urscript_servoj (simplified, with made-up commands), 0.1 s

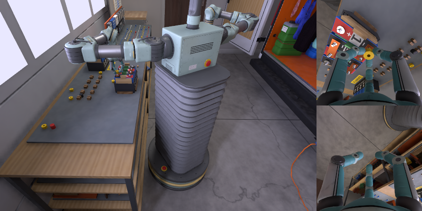R joints 120 85 -108 125 -123 121 108, 328 -421 232, 0 0 -100, 33 94 0, 34, tips 0 -25 146, 22 12 147, -22 12 147. L joints 94 74 -93 132 -124 109 149, 347 341 173, 0 0 -100, -60 80 0, 21, tips 0 18 146, 16 -10 146, -16 -9 146. Torso joints 379. Base. Camera -691 615 729, 67 -39 -64, -50 -87 1
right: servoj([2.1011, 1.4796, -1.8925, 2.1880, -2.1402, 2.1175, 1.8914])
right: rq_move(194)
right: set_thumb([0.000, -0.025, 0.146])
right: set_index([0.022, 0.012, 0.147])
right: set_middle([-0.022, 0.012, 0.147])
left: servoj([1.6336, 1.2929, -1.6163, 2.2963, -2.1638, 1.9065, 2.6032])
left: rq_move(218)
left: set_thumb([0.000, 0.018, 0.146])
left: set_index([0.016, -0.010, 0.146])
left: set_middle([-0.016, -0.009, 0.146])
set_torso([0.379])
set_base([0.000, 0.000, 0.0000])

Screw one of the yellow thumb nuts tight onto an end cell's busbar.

right: rq_move(193)
right: set_index([0.022, 0.013, 0.147])
right: set_middle([-0.022, 0.013, 0.147])
left: servoj([1.6158, 1.2938, -1.6208, 2.2961, -2.1721, 1.8878, 2.6120])
left: rq_move(245)
left: set_thumb([0.000, 0.010, 0.143])
left: set_index([0.006, -0.004, 0.141])
left: set_middle([-0.005, -0.003, 0.141])
set_base([0.000, 0.000, -0.0001])
